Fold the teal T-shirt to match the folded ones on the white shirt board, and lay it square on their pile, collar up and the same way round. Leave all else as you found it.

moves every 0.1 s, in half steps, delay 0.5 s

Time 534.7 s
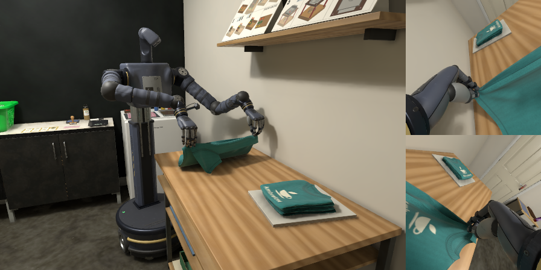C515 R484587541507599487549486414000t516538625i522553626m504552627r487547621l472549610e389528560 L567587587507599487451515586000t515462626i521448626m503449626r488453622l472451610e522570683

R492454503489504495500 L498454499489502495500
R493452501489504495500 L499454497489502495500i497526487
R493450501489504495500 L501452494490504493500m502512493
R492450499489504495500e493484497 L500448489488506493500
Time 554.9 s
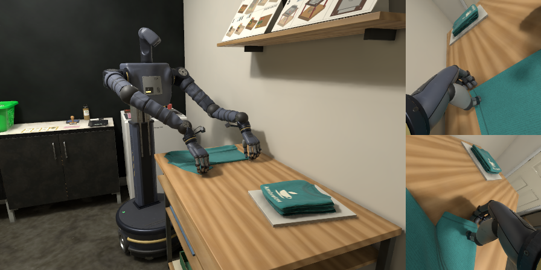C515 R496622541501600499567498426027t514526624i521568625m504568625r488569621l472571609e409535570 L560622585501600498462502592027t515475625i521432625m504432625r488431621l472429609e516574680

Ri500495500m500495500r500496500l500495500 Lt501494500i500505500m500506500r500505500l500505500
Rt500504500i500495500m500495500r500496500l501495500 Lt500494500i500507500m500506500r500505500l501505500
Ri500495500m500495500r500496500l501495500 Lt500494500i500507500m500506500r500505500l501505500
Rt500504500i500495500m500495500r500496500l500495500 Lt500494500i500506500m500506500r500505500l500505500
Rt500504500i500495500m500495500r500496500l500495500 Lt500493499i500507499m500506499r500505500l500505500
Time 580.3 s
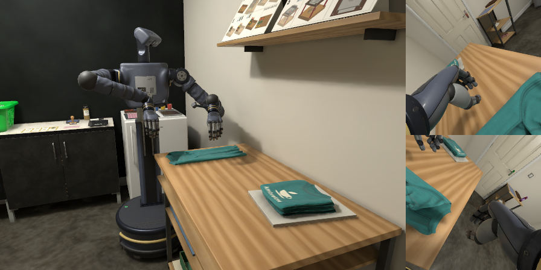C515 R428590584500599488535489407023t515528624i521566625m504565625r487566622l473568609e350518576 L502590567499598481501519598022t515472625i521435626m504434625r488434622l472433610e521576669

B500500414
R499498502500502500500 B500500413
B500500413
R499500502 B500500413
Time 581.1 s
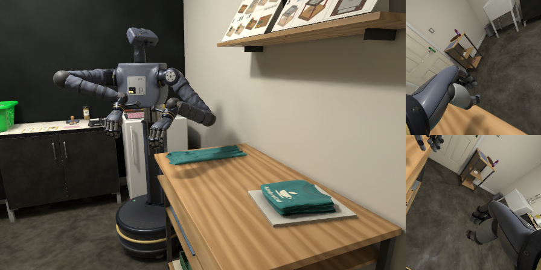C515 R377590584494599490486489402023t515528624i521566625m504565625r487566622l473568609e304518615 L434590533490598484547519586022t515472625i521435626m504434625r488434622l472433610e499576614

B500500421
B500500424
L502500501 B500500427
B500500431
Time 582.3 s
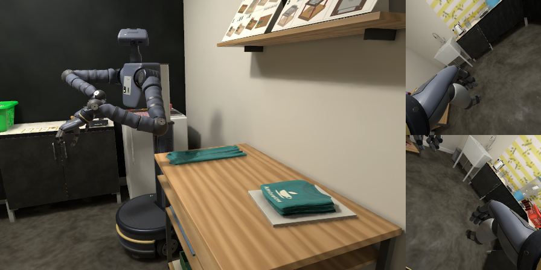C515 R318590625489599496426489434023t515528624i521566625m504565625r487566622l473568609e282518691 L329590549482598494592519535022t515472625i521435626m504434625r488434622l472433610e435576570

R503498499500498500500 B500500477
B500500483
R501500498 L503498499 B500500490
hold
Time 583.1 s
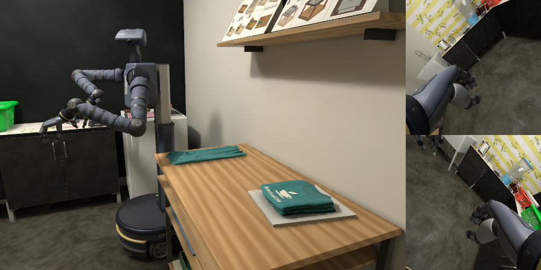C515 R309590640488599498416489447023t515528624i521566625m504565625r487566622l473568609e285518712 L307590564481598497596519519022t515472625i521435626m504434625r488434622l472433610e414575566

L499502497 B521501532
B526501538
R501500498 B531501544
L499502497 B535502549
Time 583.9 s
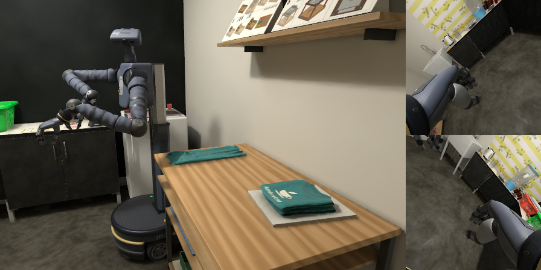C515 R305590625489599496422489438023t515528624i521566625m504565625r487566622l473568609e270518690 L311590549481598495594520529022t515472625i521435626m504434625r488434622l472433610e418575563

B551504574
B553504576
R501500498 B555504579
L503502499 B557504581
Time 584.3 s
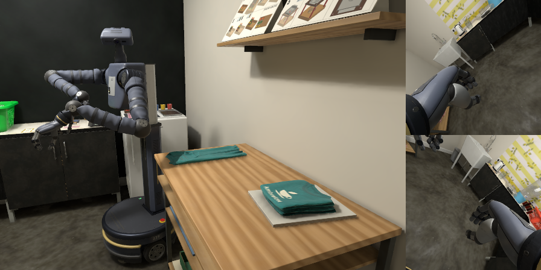C515 R301590597490599494436489424023t515528624i521566625m504565625r487566622l473568609e256518658 L323590524482598491586520547022t515472625i521435626m504434625r488434622l472433610e424575559

B558505584
B559505585
L503500499 B559505584
B559505583
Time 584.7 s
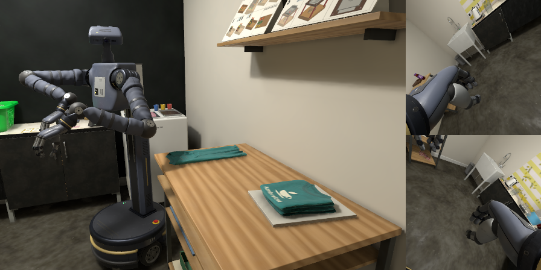C515 R304590565491599492455489411023t515528624i521566625m504565625r487566622l473568609e246518614 L342590499485598488573519566022t515472625i521435626m504434625r488434622l472433610e433575557

R502500501 B558505584
B557505582
B556505579
B554504576
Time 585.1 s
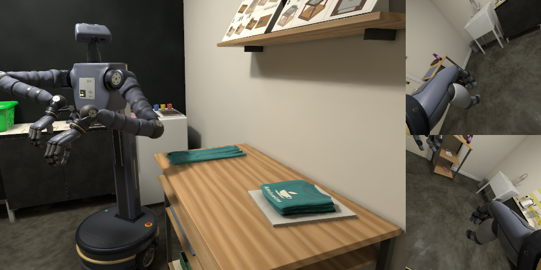C515 R314590536493599490476489404023t515528624i521566625m504565625r487566622l473568609e247518564 L365590480488598485556519580022t515472625i521435626m504434625r488434622l472433610e442575556

B551504573
B549504571
B546504567
B543503561
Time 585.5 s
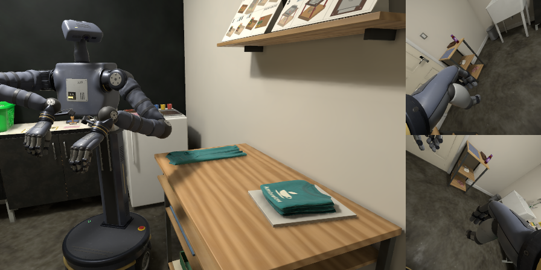C515 R332590506496599489501489401023t515528624i521566625m504565625r487566622l473568609e261518517 L396590464492598482534519592022t515472625i521435626m504434625r488434622l472433610e452575558

B540503555
L497498501 B536503550
R497500501 B531502544
B527502536
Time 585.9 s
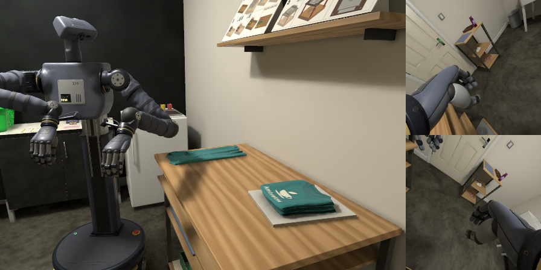C515 R357590482499599488526489404023t515528624i521566625m504565625r487566622l473568609e282518480 L430590458497598481511519598022t515472625i521435626m504434625r488434622l472433610e459575561

L497498501 B523502530
R497498501 B518501523
B513501515
L496498500 B508501511
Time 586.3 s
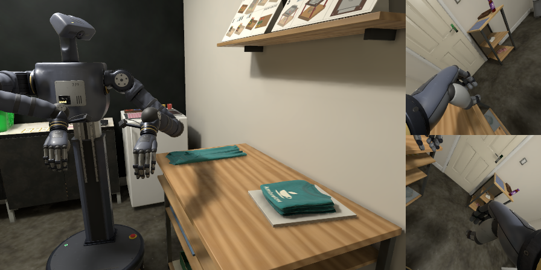C515 R375590471501599488539489409023t515528624i521566625m504565625r487566622l473568609e302518456 L449590457500598481496519598022t515472625i521435626m504434625r488434622l472433610e464575565

B504501506
B505501502
B513501502
B524501500
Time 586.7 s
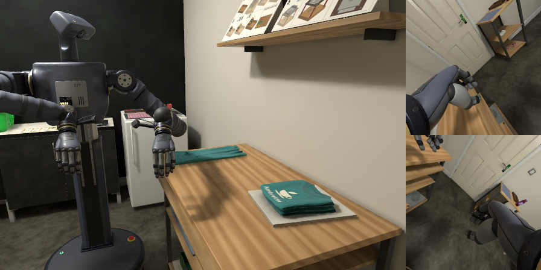C515 R386590465501599488547489412023t515528624i521566625m504565625r487566622l473568609e313518445 L461590458501598481488519597022t515472625i521435626m504434625r488434622l472433610e466575566

L505504493 B535501496
B544500492
B552500490
B558499491
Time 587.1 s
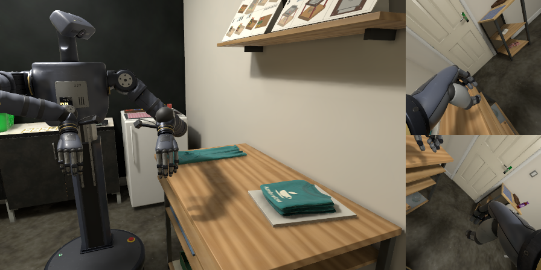C515 R388590464502599488549489413023t515528624i521566625m504565625r487566622l473568609e316518441 L463590458502598480486520597022t515472625i521435626m504434625r488434622l472433610e467575565

B563499492
B567499493
B569499494
B568498494
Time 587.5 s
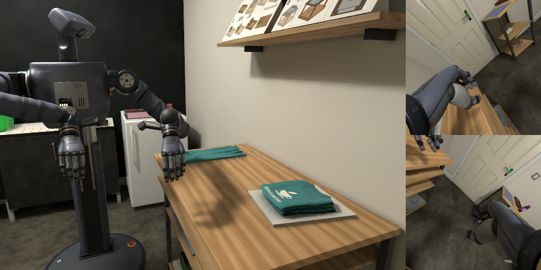C515 R396590446502599488550489414023t515528624i521566625m504565625r487566622l473568609e323518424 L472590441502598480485520597022t515472625i521435626m504434625r488434622l472433610e473575548

B565498495
B562498497
B557498499
B549498500
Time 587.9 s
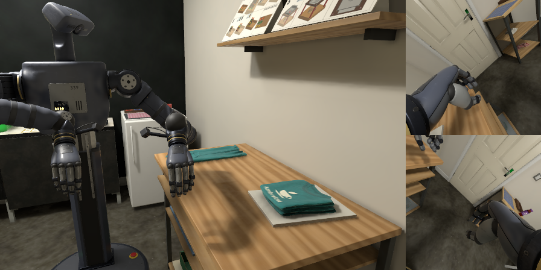C515 R404590423502599488549489414023t515528624i521566625m504565625r487566622l473568609e332518398 L479590417502598481486520597022t515472625i521435626m504434625r488434622l472433610e483575521

B541499502
B532499503
B521499502
B510499502
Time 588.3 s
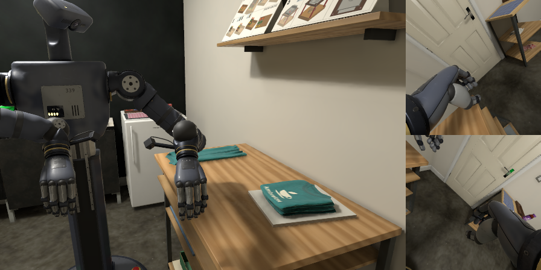C515 R413590393502599488548489413023t515528624i521566625m504565625r487566622l473568609e340518373 L488590387501598481487519597022t515472625i521435626m504434625r488434622l472433610e492575495

hold
hold
hold
hold
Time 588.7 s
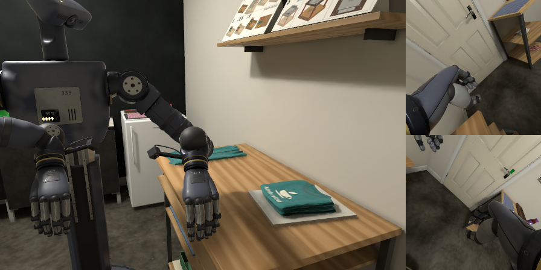C515 R417590380502599489548489413023t515528624i521566625m504565625r487566622l473568609e344518360 L493590374501598481487519597022t515472625i521435626m504434625r488434622l472433610e497575481

hold
hold
hold
B500500500
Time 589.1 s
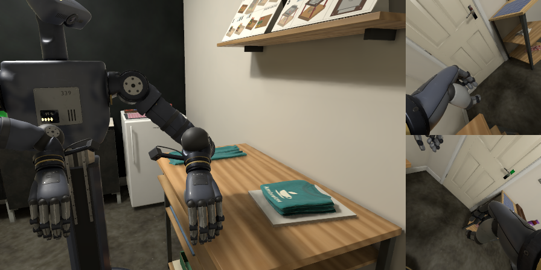C515 R418590380502599488548489413023t515528624i521566625m504565625r487566622l473568609e345518359 L494590374502598481486520597022t515472625i521435626m504434625r488434622l472433610e497575481

B500500503
B501500511
B502500521
R502500501 L502500501 B503500532
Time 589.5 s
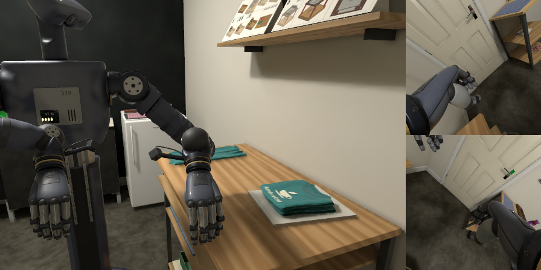C515 R418590379502599488548489413023t515528624i521566625m504565625r487566622l473568609e345518359 L494590373502598481486519597022t515472625i521435626m504434625r488434622l472433610e497575481

L503500503 B503500541
B504500549
B505500557
B506500564
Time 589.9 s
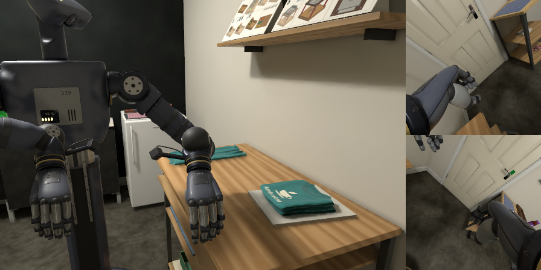C515 R420590380502599488550489414023t515528624i521566625m504565625r487566622l473568609e349518358 L495590375502598481485519597022t515472625i521435626m504434625r488434622l472433610e497575484

R502500501 L502500501 B506500570
B506500575
B507500579
L499500502 B507501581
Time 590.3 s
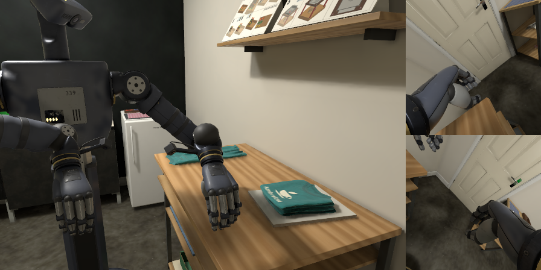C515 R432590385503599489560489421023t515528624i521566625m504565625r487566622l473568609e366518353 L508590390504598481472519594022t515472625i521435626m504434625r488434622l472433610e495575500

B507501583
B507501583
B507501582
B507501579
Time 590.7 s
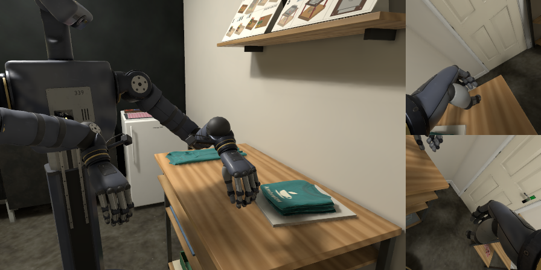C515 R451590396506599490576489436023t515528624i521566625m504565625r487566622l473568609e394518352 L524590417508598482453519586022t515472625i521435626m504434625r488434622l472433610e489575522

B507500575
B506500570
B505500565
B505500558
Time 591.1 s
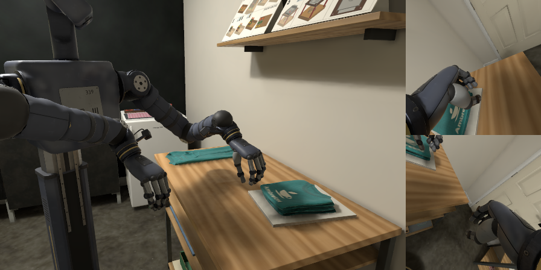C515 R470590414508599491589489456023t515528624i521566625m504565625r487566622l473568609e425518357 L535590452512598485434519572022t515472625i521435626m504434625r488434622l472433610e475575545

B505500549
L499500497 B504500540
R499500497 B503500531
B502500522
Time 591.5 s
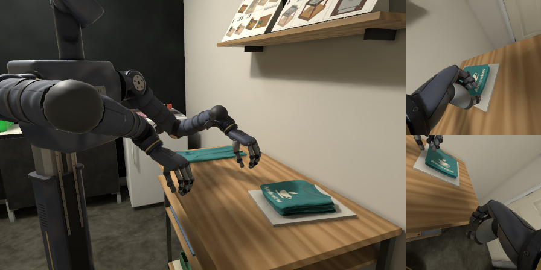C515 R482590433510599493596489476023t515528624i521566625m504565625r487566622l473568609e450518367 L538590484515598488420519556022t515472625i521435626m504434625r488434622l472433610e459575562

L499498497 B501500511
R499500497 L502498496
hold
hold
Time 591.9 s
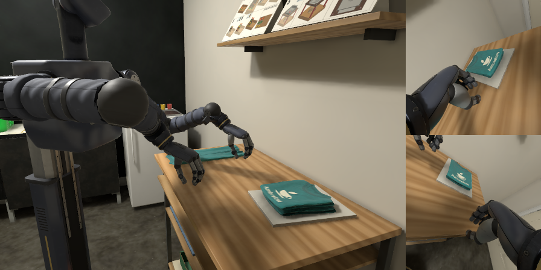C515 R488590446510599495599489490023t515528624i521566625m504565625r487566622l473568609e464518375 L536590505517598490413519545022t515472625i521435626m504434625r488434622l472433610e449575570

hold
hold
B500500501
B500500506
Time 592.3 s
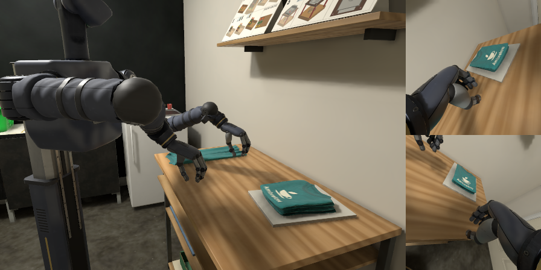C515 R489590449511599495599489493023t515528624i521566625m504565625r487566622l473568609e466518377 L535590509517598491411519542022t515472625i521435626m504434625r488434622l472433610e447575571

B501500515
B502500526
B503500537
R501500503 L500500504 B504500547
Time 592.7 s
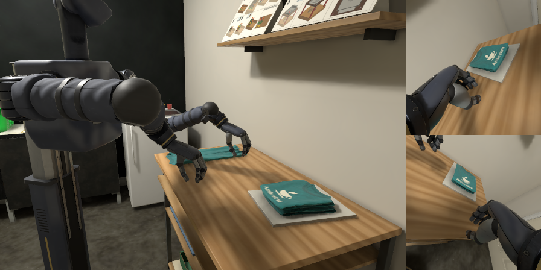C515 R489590449511599495599489493023t515528624i521566625m504565625r487566622l473568609e466518377 L535590509517598491411519542022t515472625i521435626m504434625r488434622l472433610e447575571

L498500504 B505500556
R499500502 B506500564
R499500502 L499500502 B506500570
B506500575
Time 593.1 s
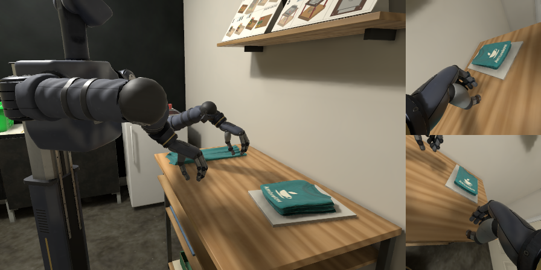C515 R490590454511599496599489498023t515528624i521566625m504565625r487566622l473568609e472518382 L534590516518598492409519537022t515472625i521435626m504434625r488434622l472433610e441575574

B507500578
B507500580
B507500581
L498500499 B507500581
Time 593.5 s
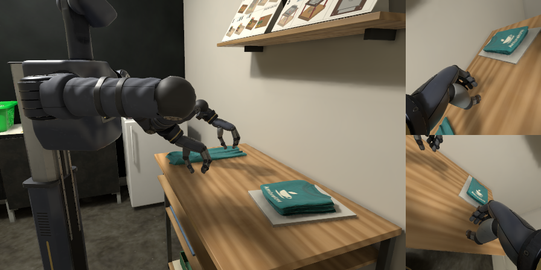C515 R493590472512599498598489515023t515528624i521566625m504565625r487566622l473568609e489518399 L525590541519598495404519521022t515472625i521435626m504434625r488434622l472433610e422575583

B507500579
B507500575
B506500569
B505500562
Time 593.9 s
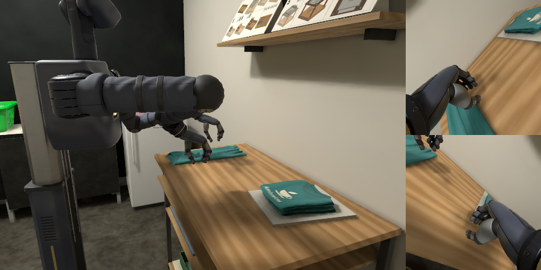C515 R492590499512599501591489540023t515528624i521566625m504565625r487566622l473568609e505518425 L505590574519598500402519496022t515472625i521435626m504434625r488434622l472433610e398575588

L501500498 B505500553
B504500544
B503500534
L503498499 B502500524
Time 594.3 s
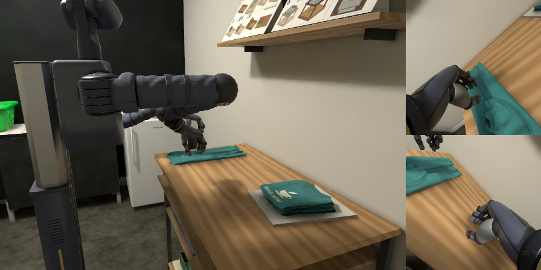C515 R485590521511599503580489559023t515528624i521566625m504565625r487566622l473568609e514518452 L481590597519598504405519474022t515472625i521435626m504434625r488434622l472433610e373575587

L503498497 B502500512
R502500496
hold
hold
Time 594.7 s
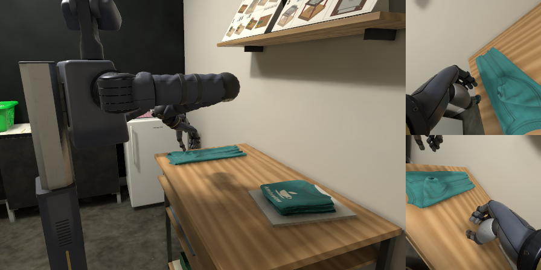C515 R478590534511599505571489569023t515528624i521566625m504565625r487566622l473568609e517518469 L464590609518598506410519461022t515472625i521435626m504434625r488434622l472433610e359575584

hold
hold
R496502509t500497500i500503500m500503500r500503500l500503500 L496502498499504502500t500503500i500497500m500497500r500497500l500497500
R492504518499498502500 L493504495499508502500
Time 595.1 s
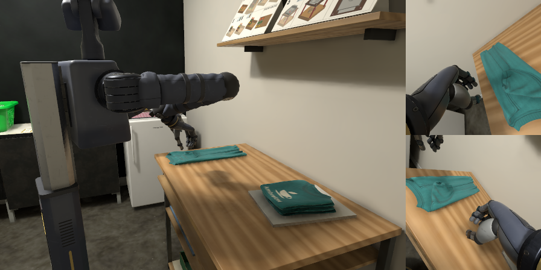C515 R477590536511599505569489571023t515528624i521566625m504565625r487566622l473568609e517518472 L461590610518598507411519459022t515472625i521435626m504434625r488434622l472433610e357575583

R487508525t500498500 L490508493501512503500m500498500
R486508527499498502500 L488508493500514504500
R485510529499496502500 L488510493498514504500
R486512531499496502500 L489512491498514504500
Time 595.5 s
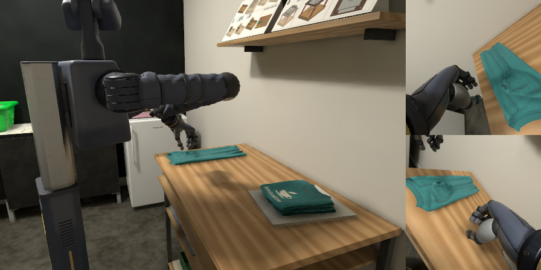C515 R477590536511599505570489571023t515528624i521566625m504565625r487566622l473568609e517518472 L461590610518598507411519460022t515472625i521435626m504434625r488434622l472432610e357575583

R484514532500496504500 L487514490500516504500
R484514532 L485516489499518506500
R484516532499496502500 L485518489499520506500
R485518535498496504500 L487520490499520506500
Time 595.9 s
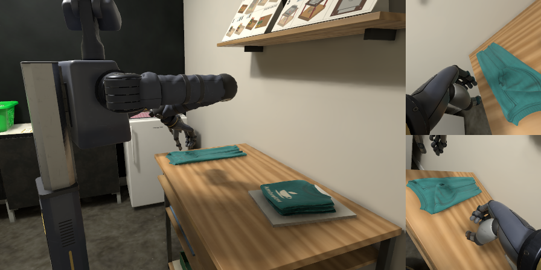C515 R474592541509599504569490572028t515525624i521569625m504568625r487569622l473571609e515520477 L459592609516599505407517468028t515475625i521432626m504432625r488432622l472430610e354573584

R486522533498496504500 L487522490498520506500
R486522531500496504500 L487522490498522506500
R487524529500496504500 L488524488499522506500
R486524527498496504500 L490524487499522506500
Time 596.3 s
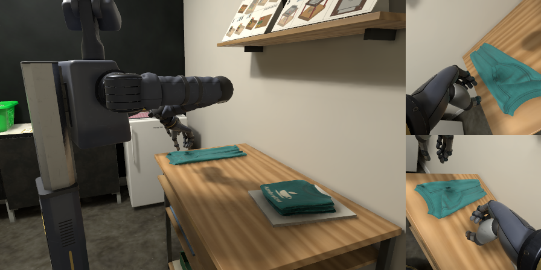C515 R471595548507600504567492574028t515525624i521569625m504568625r487569622l473571609e511522482 L456595606513599503403513480028t515475625i521432626m504432625r488432622l472430610e351570585

R487526525499496502500 L490526489499520506500
R489526526499498502500e488536508 L490526489500518504500
R490530524499498502500e488554502 L490530487500516504500
R490532522e487558499 L492532488500514504500
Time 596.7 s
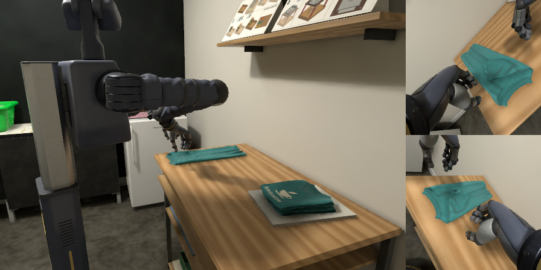C515 R468600555504600503565495576028t515525624i521569625m504568625r487569622l473571609e508526486 L453600604509600501401509495028t515475625i521432626m504432625r488432622l472430610e349568586

R492532518500498500500e486556498 L492532488500512504500
R494532515499498502500e487552494 L493532491501512503500
R496530509e488546493 L496530494499510502500
R498528504e491538492 L499528497499506502500
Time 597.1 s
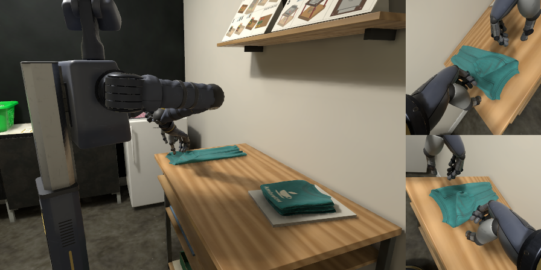C515 R465605561502600502563497578028t515525624i521569625m504568625r487569622l473571609e505533488 L451605602505600500401505510028t515475625i521432626m504432625r488432622l472430610e349568586

R500526500e492530492 L501524498
R500524500e495526491 L501522498
R500520500e493528491 L500520500
R500520500e493528491 L500520500
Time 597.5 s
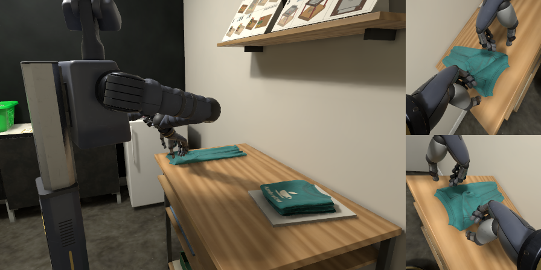C515 R463612565501600501562499579028t515525624i521569625m504568625r487569622l473571609e502544488 L449612600502600500402502519028t515475625i521432626m504432625r488432622l472430610e350569585

R500518500e493526491 L500518500
R500514500e495522491 L500514500
Re496514494 L500508500
R501502498
